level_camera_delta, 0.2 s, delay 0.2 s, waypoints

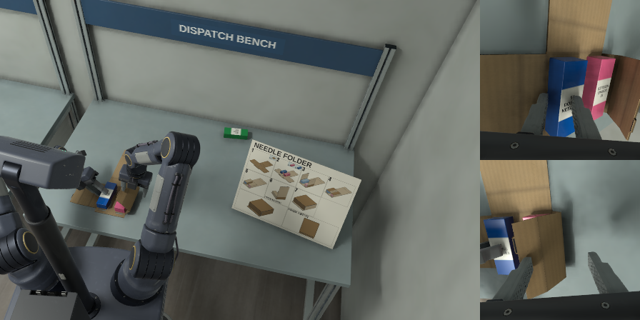R -291 1373 953, -17 99 3, 97 17 -19, 70. L -426 1432 979, 63 77 -12, 75 -64 -15, 30. Base. Camera 1462, 6 77 63, 100 -8 0

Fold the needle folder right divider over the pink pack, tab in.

R478528504503500513500 L501505499500500502499 B500500500
